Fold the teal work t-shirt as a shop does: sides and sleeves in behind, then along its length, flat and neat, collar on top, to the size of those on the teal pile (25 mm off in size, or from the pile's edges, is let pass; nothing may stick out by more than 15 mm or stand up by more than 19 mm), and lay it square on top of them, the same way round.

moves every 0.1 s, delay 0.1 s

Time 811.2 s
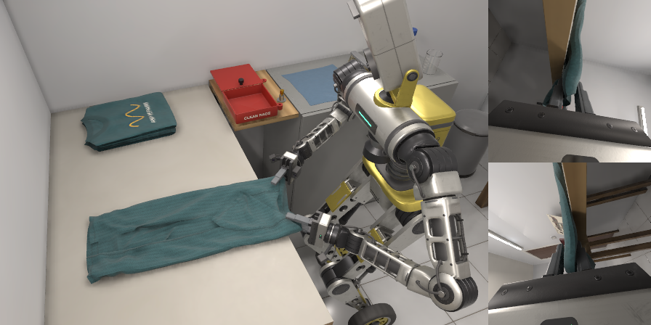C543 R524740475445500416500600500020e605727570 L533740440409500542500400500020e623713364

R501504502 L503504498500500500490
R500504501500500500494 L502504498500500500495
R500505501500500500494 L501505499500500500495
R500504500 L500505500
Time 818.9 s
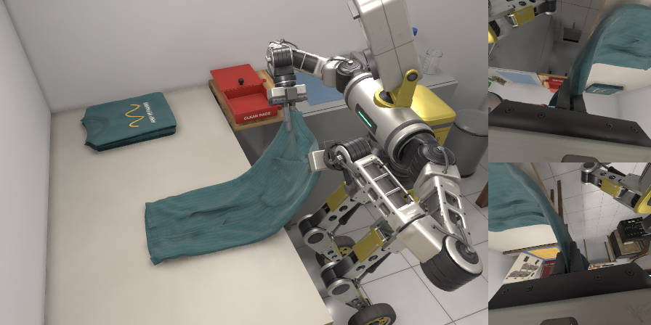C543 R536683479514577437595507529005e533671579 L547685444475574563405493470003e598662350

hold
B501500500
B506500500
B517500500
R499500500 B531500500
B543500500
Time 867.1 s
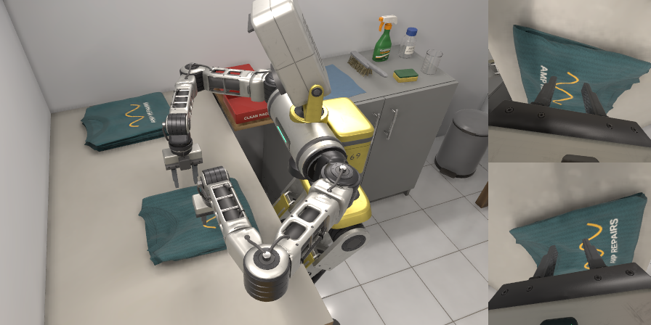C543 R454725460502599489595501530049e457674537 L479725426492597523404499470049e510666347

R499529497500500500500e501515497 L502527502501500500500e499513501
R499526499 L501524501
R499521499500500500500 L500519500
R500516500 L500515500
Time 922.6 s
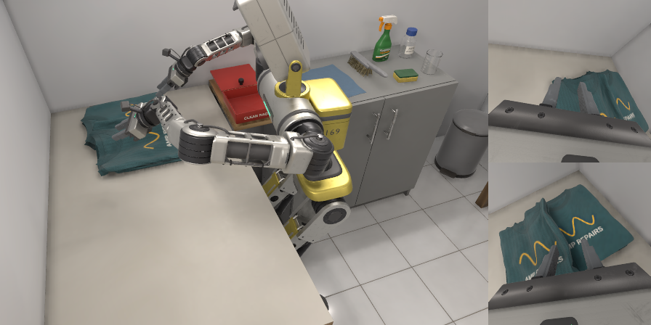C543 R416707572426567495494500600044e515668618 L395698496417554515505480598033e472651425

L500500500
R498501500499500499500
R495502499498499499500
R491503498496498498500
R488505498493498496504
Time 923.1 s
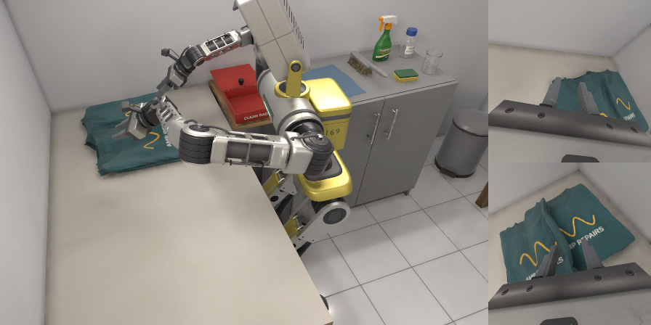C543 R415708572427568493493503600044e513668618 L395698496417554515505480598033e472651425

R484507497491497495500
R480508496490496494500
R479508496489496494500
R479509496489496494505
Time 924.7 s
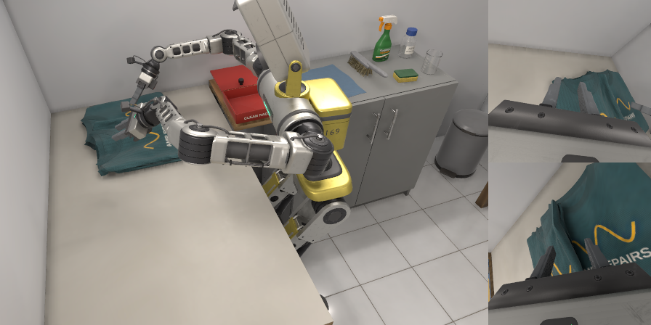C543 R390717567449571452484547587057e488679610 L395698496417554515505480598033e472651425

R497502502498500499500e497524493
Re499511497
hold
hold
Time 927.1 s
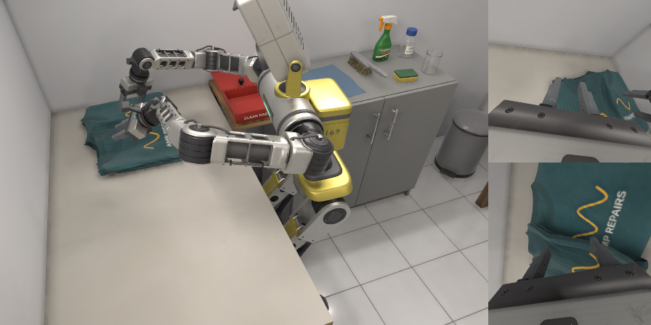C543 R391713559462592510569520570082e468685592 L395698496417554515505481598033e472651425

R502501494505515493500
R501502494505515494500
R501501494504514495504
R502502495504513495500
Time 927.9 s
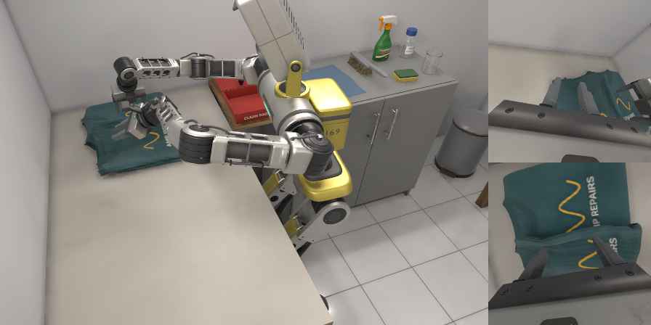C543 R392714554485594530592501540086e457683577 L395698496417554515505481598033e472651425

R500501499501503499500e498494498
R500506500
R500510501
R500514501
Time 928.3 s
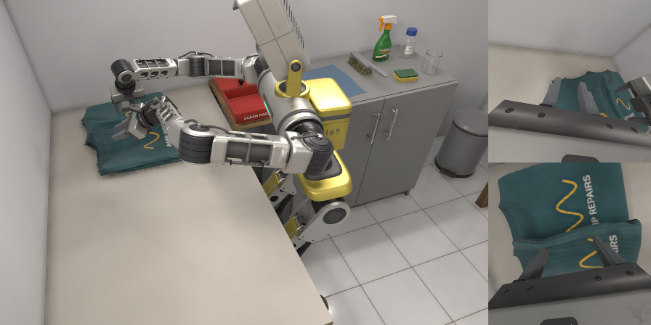C543 R392717554487594532593500538086e457682577 L395698496417554515505480598033e472651425

R500515500
R500516501
R499516501
R499516502
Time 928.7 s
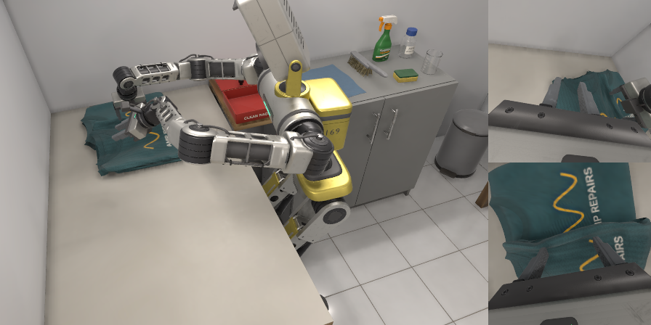C543 R392723554487594532593500538086e458685577 L395698496417554515505480598033e472651425

R500515501
R500512502
R500510502
R499508501
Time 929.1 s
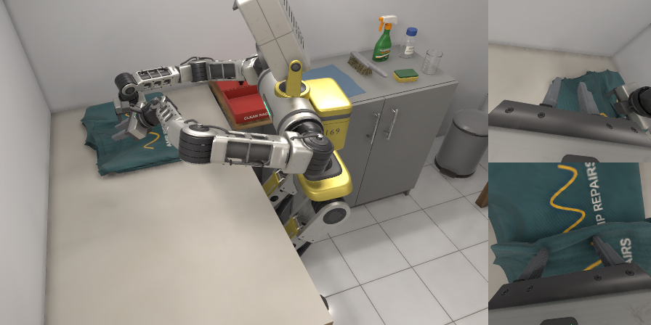C543 R392729555487594532593500538086e458688578 L395698496417554515505480598033e472651425

R499506500
hold
R500502500
hold
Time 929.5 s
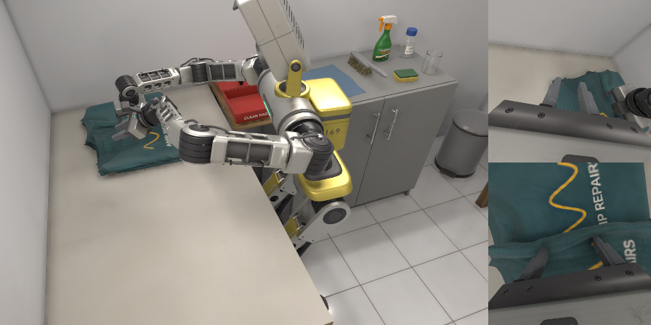C543 R392731555487594532593500538086e458688577 L395698496417554515505480598033e472651425

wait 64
R500502500
R500503501
R499503502
R499502503
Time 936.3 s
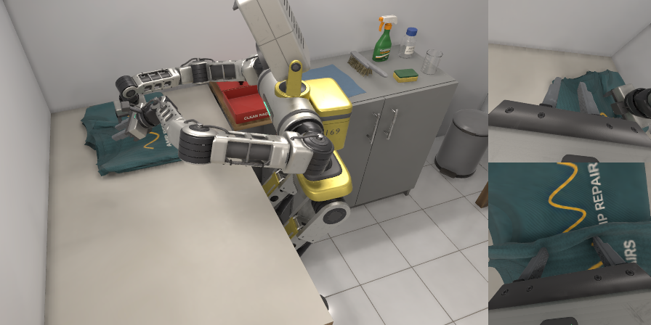C543 R392731555487594532593500538086e459688578 L395698496417554515505480598033e472651425

R498502505
R497502508501500500500
R496502509
R496502509
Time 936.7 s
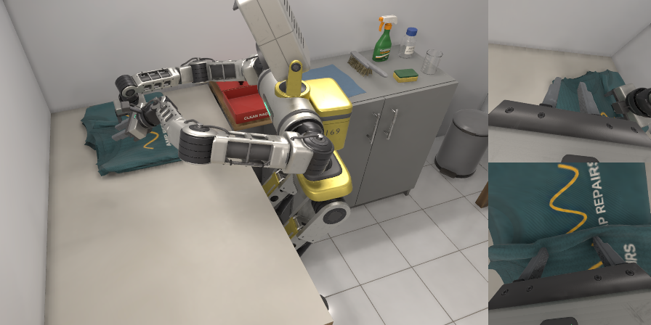C543 R391731557487594532592500538086e459688578 L395698496417554515505480598033e472651425

R497502508
R498502506
R499502504501500500500
hold
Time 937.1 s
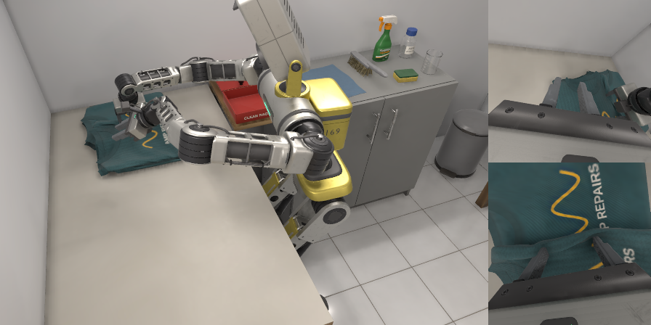C543 R390731559487594532592500538086e459688578 L395698496417554515505480598033e472651425

hold
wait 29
R500500501
R500497501 L500500500500501500500
R500494500 L500501501500502501500
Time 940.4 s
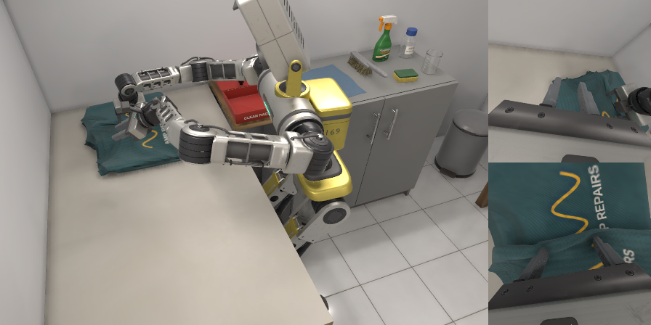C543 R390731559487594533592500538086e459688578 L395698496417554516506480598033e472651425

R500490499 L501501501500502502500
R501486497 L501501500500502502500
R501484495 L501500500500503502500
R501482496 L502501500500505502500
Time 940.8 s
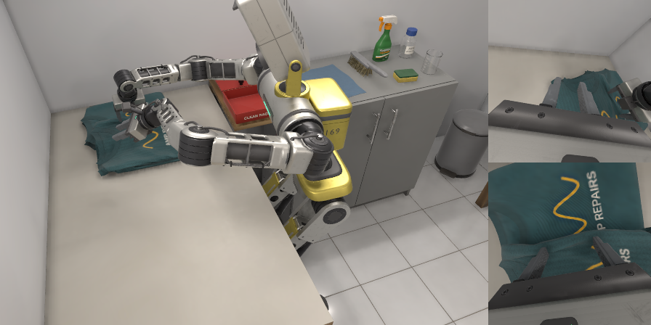C543 R390725558487594533592500538086e458686578 L396698496416551519510481598033e472651423

R501482497 L502502501501505502500
R501488499499501500500 L502501501501506503500
R500496500499503501500 L502501501500507504500
R499498501498506501500 L502502501500507504500
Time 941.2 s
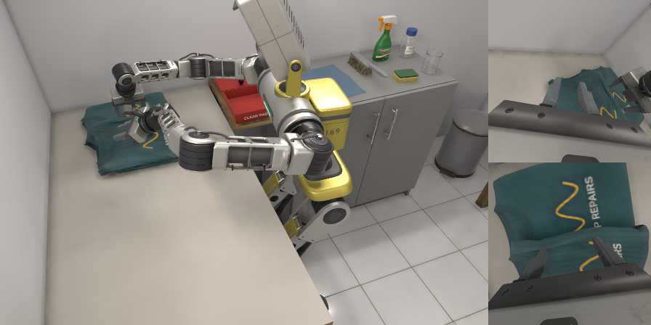C543 R391720558487594532593501536086e457684578 L397698497416547527520481596033e473653419

R499498500496508500500 L503502502501508505500
R499496500495511501500 L503502502501508505500
R499495500494513502500 L503502501500508505500
R499495500492515502500 L503502502500509505500
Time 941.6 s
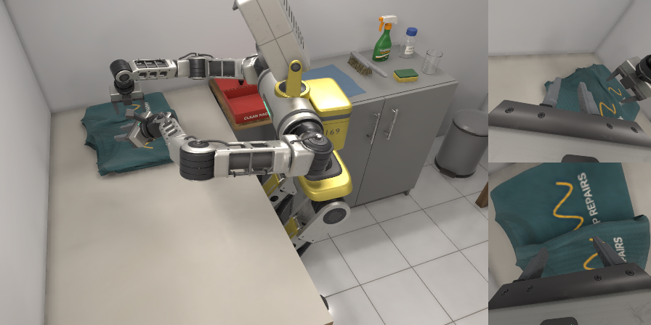C543 R390718558490596527598505521086e457683577 L398699497417541538533482593033e473656414

R499496500492516501500 L503502502501509505500
R499496500492516501500 L503502502501509504500
R499496500492517502500 L503501501500508505500
R499496501492517502500 L503501502500508505500
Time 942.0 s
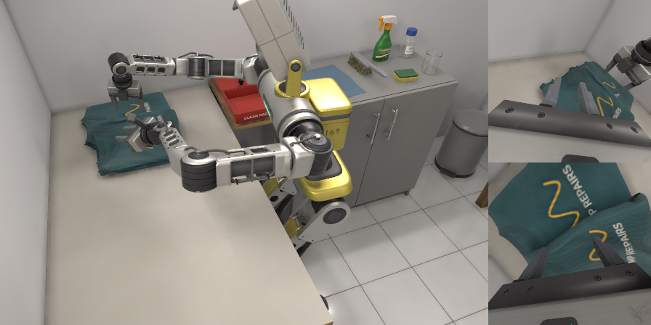C543 R390716558493598517600508495086e457683577 L399700498420535549546484587033e474660410

R498497501492516501500 L503502502501509505500
R498497500492516501500 L503502501501509505500
R499498499492517502500 L503502501501508505500
R499498500492517502500 L503501502500508505500
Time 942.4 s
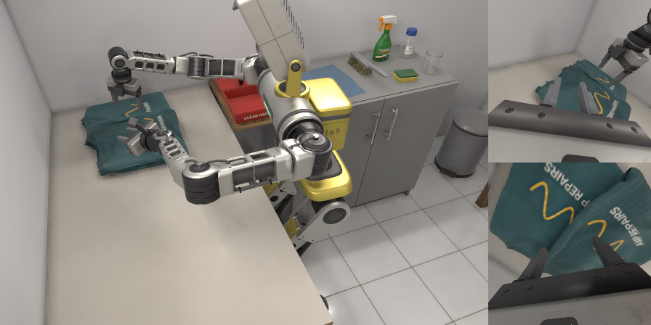C543 R389715558493600506594508468086e457684577 L401701499425528559558487580033e476666405

R499499501492516502500 L502502501500508504500
R499499500492516502500 L502502501501509505500
R498499500492517502500e504501507 L503502502501509505500
R498500500491517501500 L503502501500508505500
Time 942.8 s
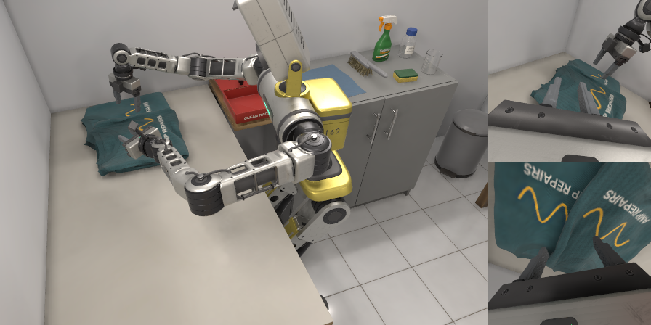C543 R388714558491599496583505444086e458685579 L402702500431523569569491572033e477672402

R499500500491516501500 L503501502500508505500
R499501500492516502500 L503501502501508504500
R499501500492516502500 L503501501501507503500
R499502500492516502500 L502501501501506503500
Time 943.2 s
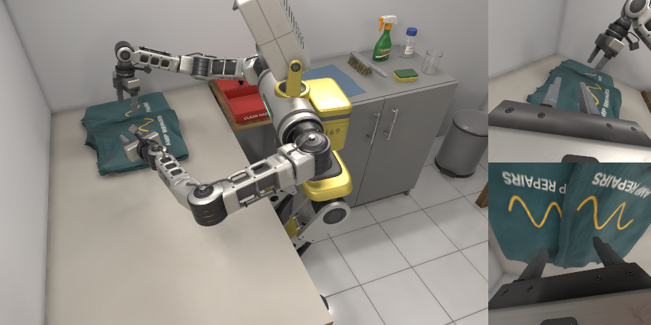C543 R388715558486598485566499425086e461687582 L403702500439518577578496563033e479678401

R499502501492517502500 L502501501500505504500
R499502501492516501500 L502502501500504503500
R499502500493514501500 L501501501500504502500
R499503499495511501500 L501500501500504502500
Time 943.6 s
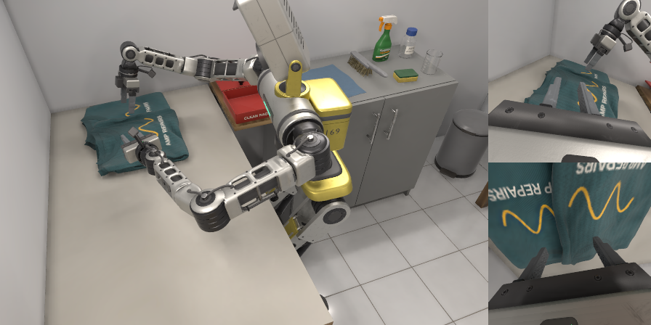C543 R387715558479595478546490412086e464691585 L404703501443515581582499557033e480682401

R499502500496508501500
R499501500497506501500 L501501500501501500500
R500501500498504500500 L500500500501501500500
hold
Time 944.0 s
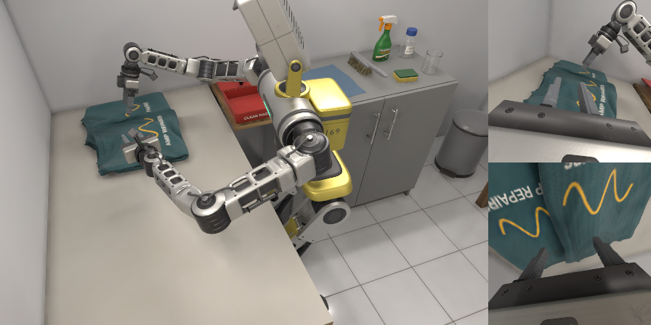C543 R387716558476594476538486408086e465693586 L404703501446514583583499555033e480684401

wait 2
R500501500
R500503500501500499496
R500506499501499498500
R500509498502499497497
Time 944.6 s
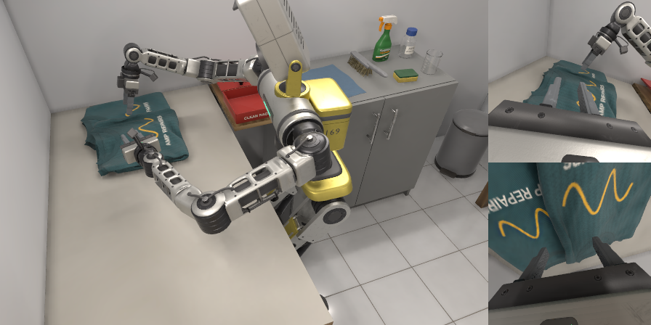C543 R387717558477594477537487408082e465693585 L404703501446514583583500555033e480684401

R500512498503500496500
R499514498503500495500
R499516499502499496500
R500515499502499497497
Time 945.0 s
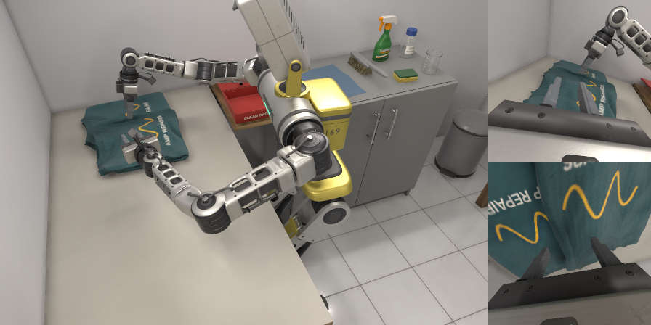C543 R387723557483597480537487408079e463693582 L404703501446514583583500555033e480684401

R501515499
R500515499501500499500
R500513500
R500510500
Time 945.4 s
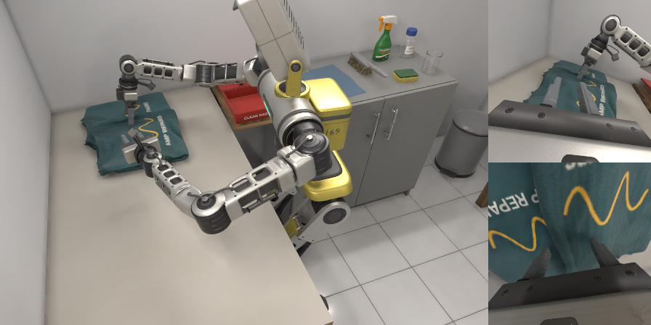C543 R387729557486597482538488408076e463695581 L404703501446514583583500555033e480684401

R500507500
R500504500500500500495
R500502499
R501501498499500500494
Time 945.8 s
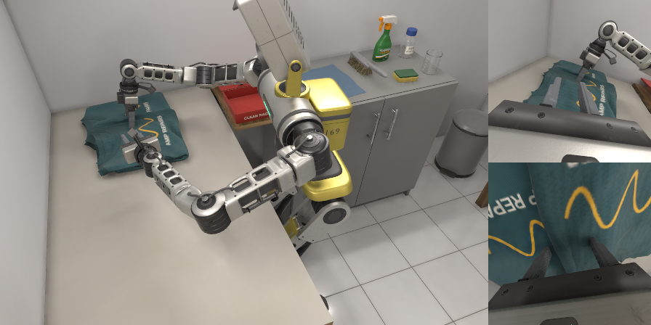C543 R387732557486597482538488408071e463696581 L404703501446514583583500555033e480684401

R501501497499500499500
R501500497499500499494
R501500497498500500500
R501500497498500500494
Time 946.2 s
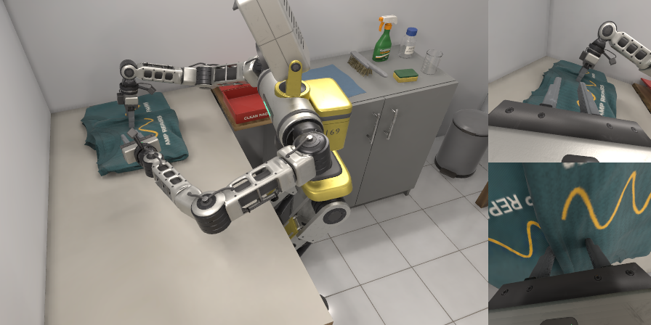C543 R387732555487597480538486408059e464696581 L404703501446514583583500555033e480684401

R501500497499500499500
R501500497499500499491
R501500496498500499500
R501501497498500499497
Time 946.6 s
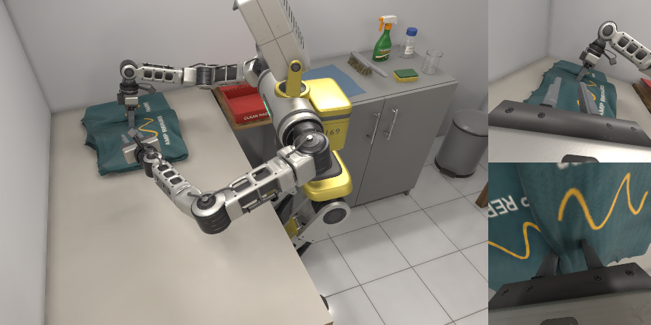C543 R388732554488597478537484409044e463696580 L404703501446514583583500555033e480684401

R501500497498500500500
R501500497
R501500498499500500500
R500501499
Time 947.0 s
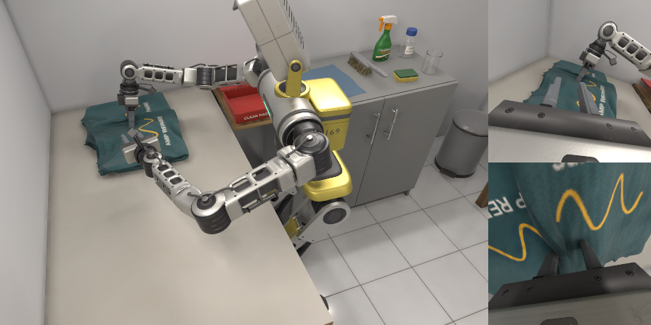C543 R388732553488596475537481409041e464697580 L404703501446514583583500555033e480684401

hold
hold
R500500500
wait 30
R500501500
R500502500
hold
R500502500
hold
hold
hold
hold
hold
hold
hold
hold
hold
hold
hold
hold
hold
hold
hold
hold
hold
hold
hold
hold
R500502499500500499496
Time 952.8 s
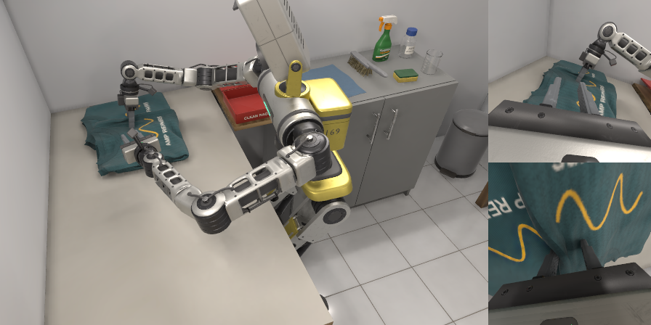C543 R388732553488596475537481409041e464697580 L404703501446514583583500555033e480684401

R500501498500500499490
R501501497499500500496
R501501498499500500497
R501501498
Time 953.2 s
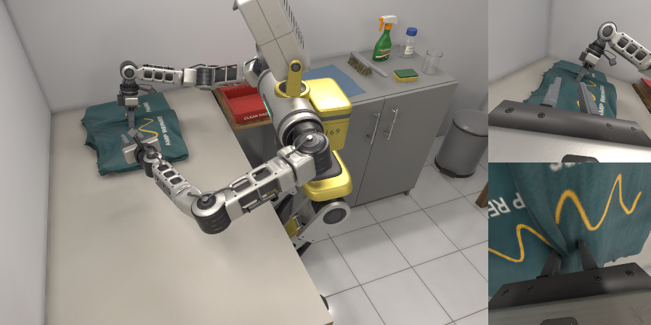C543 R389732552488596474537480409033e464697580 L404703501446514583583500555033e480684401

R501501497499500499495
R501501497
R501502498500500500496
R501502497
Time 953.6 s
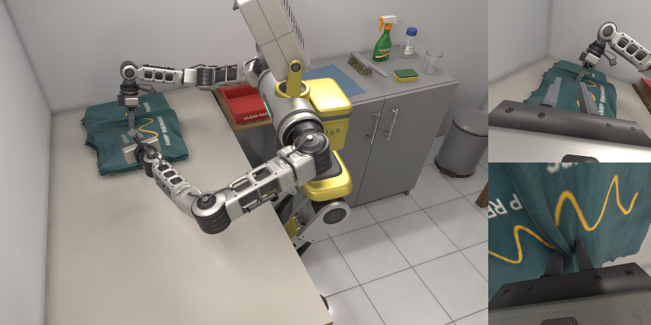C543 R389732551489596473537479409021e464697580 L404703501446514583583500555033e480684401

hold
hold
hold
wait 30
R501502498500499500497
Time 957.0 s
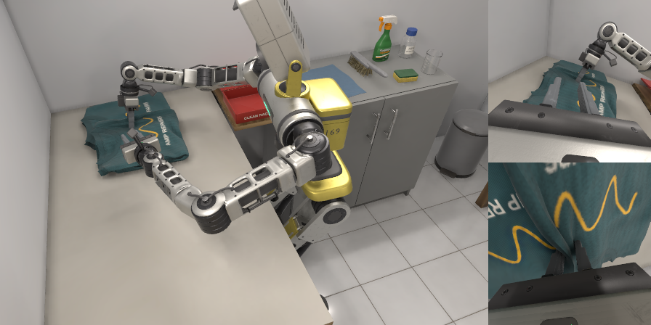C543 R389732551489596474537480409021e464697580 L404703501446514583583500555033e480684401

R501502497500499500492
R501502497
R501503497500500500493
R501503497500500500493
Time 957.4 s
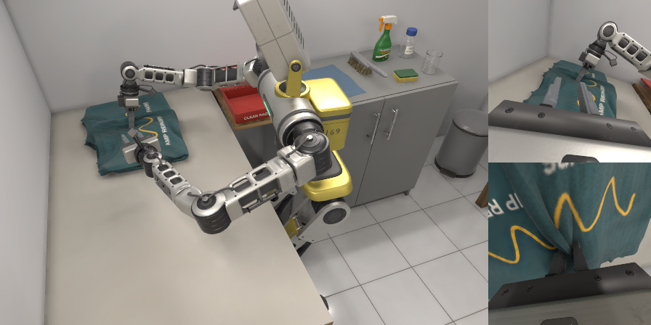C543 R389732550488596474538480410008e464698580 L404703501446514583583500555033e480684401

hold
R501503499500500499500
hold
R500503499
R500502499
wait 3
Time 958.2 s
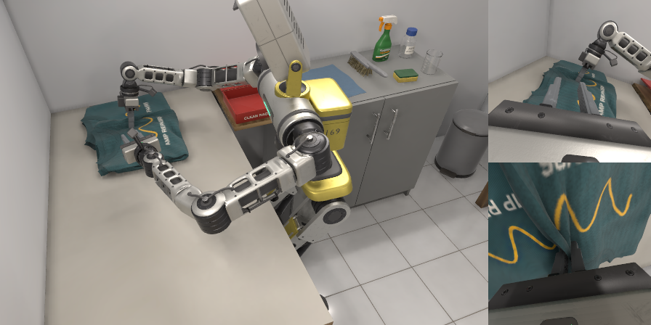C543 R390732549489596474537480409007e464698579 L404703501446514583583500555033e480684401

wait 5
R500501500
R500499500499500500500
R500497500
R499495502498500499500
R498494503
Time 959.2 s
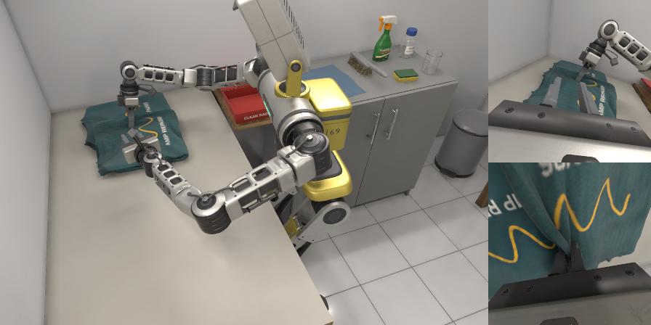C543 R389730550490595472537478410007e463697579 L404703501446514583583500555033e480684401

R498494505498500500500
R497495506498500500500
R496496508498500499500
R496497507
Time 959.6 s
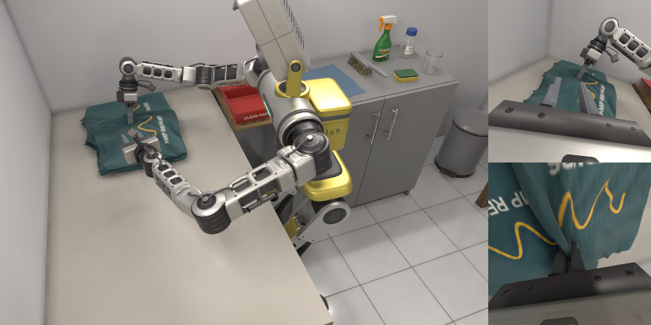C543 R388728552490595469537475411007e462695579 L404703501446514583583500555033e480684401

R497498507499500500500
R497499507499500500500
R497499507
R497499505
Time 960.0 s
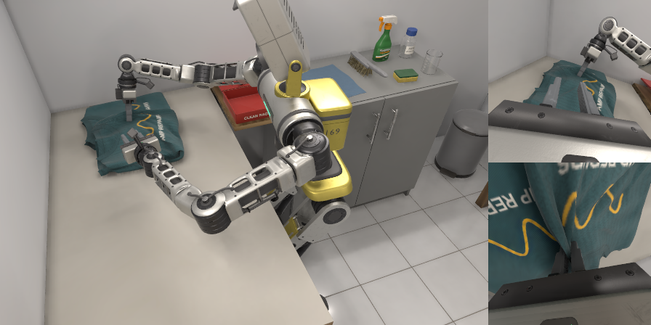C543 R387728555491594468537473411007e462694579 L404703501446514583583500555033e480684401

R498500503500500500500
R499500502
hold
hold
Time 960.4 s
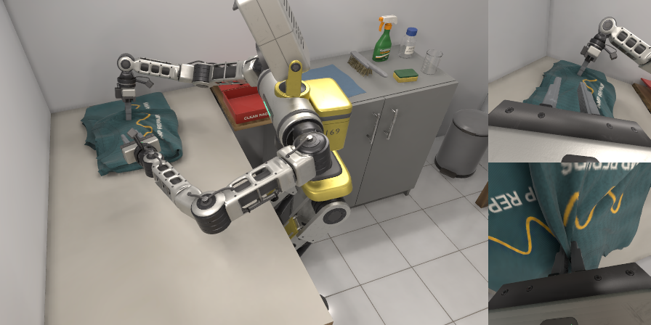C543 R386727556491594468537473411007e461693579 L404703501446514583583500555033e480684401

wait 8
R500500499499500499500
R501499498498500499500
R502498497497500499500
R502498496495500498500
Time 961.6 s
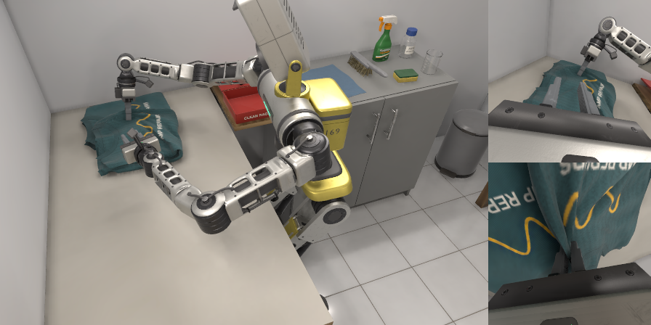C543 R387727555492593465537470412007e461693579 L404703501446514583583500555033e480684401

R503498494493500498500
R503496493492500498500
R504496493492500497500
R504496491492500497500
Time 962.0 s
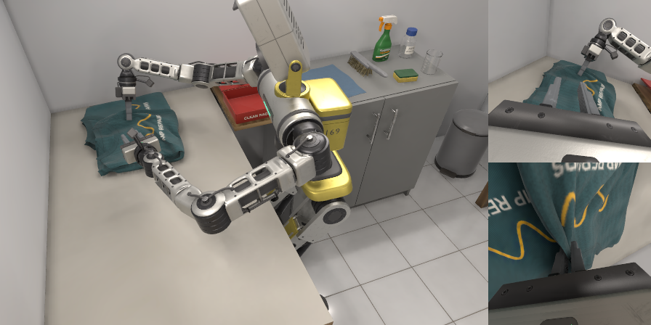C543 R388725553495589455535459416007e461693579 L404703501446514583583500555033e480684401

R504497491492500497500
R503498491492500497500
R503498492493500497500
R503498494494500498500
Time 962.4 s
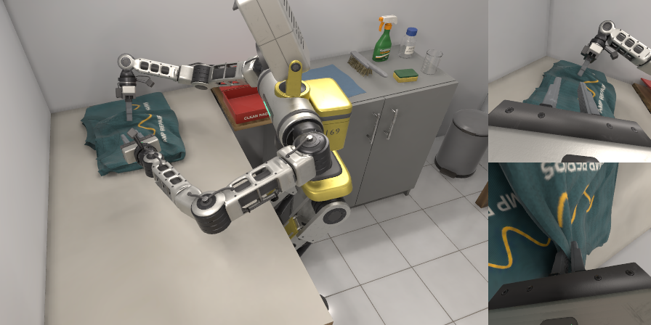C543 R390724549499583445533448421007e461694577 L404703501446514583583500555033e480684401

R502498496496500499500
R501499498498500499500
R500500499
R500500499
